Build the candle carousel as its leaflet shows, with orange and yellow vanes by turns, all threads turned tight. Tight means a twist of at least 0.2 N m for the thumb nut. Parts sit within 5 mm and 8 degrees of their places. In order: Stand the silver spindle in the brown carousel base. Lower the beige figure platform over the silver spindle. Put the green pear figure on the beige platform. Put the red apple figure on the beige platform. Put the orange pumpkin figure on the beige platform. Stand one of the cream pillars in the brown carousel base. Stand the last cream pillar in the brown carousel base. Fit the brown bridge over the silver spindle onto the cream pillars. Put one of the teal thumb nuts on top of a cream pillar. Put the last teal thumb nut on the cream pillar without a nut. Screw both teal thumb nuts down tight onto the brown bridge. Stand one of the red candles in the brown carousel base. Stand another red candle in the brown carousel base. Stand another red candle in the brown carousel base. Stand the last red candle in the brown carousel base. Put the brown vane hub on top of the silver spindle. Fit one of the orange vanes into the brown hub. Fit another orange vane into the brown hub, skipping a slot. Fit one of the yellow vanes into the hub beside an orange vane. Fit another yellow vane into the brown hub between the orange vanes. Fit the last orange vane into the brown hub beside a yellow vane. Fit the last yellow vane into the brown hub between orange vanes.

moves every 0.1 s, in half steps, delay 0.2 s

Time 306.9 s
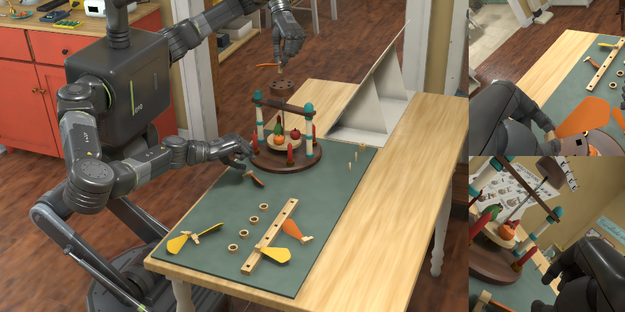C531 R491724599560579515571440537011t515528624i515565625m507543574r490540566l479539560e406681517 L518666639487599490452502587001t515465624i516444625m506455563r490457556l478458551e501646738

L480528490507516483500
L491522496504508491500
L496508501501504496500
R498498500 L498500502
hold
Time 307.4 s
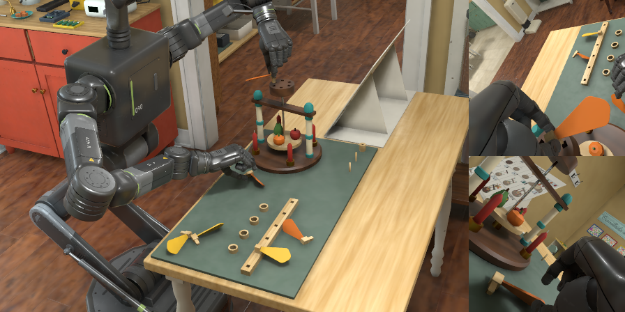C531 R492729599559579515571440537011t515528624i515565625m507543574r490540566l479539560e407684518 L514671637501600497463503593001t515465624i516444625m506455563r490457556l478458551e503646736

hold
L498500500500498502500
L498504500501498504500
L500506502
L500508502500500502500
L498508500500500502500
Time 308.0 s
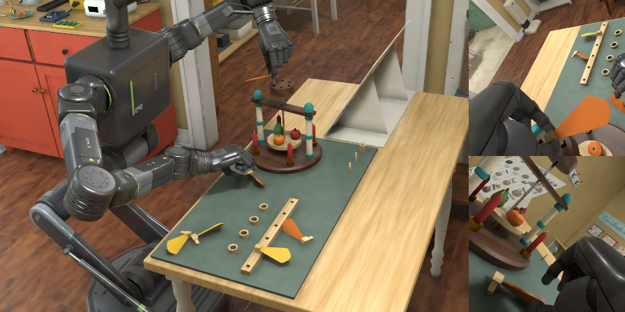C531 R492729599559579514571440537011t515528624i515565625m507543574r490540566l479539560e406684518 L514672637499600497463502593001t515465624i516444625m506455563r490457556l478458551e503646736

L498510500
L498506500
hold
hold
hold
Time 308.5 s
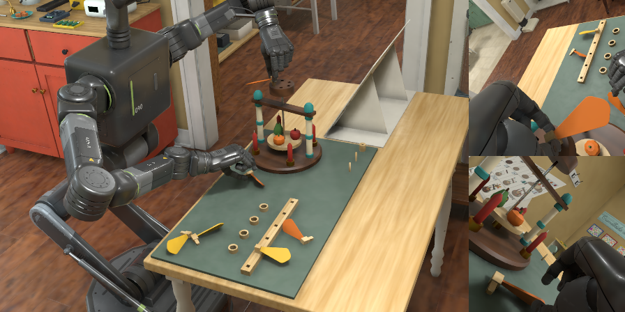C531 R492729599559579514571440537011t515528624i515565625m507543574r490540566l479539560e406684518 L514675637498600497463502593001t515465624i516444625m506455563r490457556l478458551e503648737

Lt503485495i502514495
L498498502
hold
hold
R500500500
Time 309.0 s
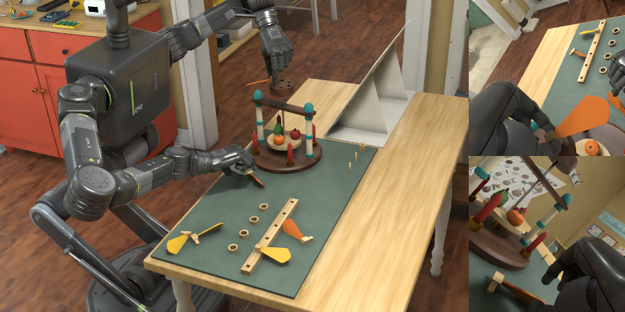C531 R492729599559579514571440537011t515528624i515565625m507543574r490540566l479539560e406684518 L514675637498600497463502593001t516465624i516444626m506455563r490457556l478458551e503648737

R507508503 L496504501
R515520505t500501500i500498500 L496508501
R519526506t500504500i500496500 L498510500
R517524505 L498510500
R510512502i501496500 L498506500
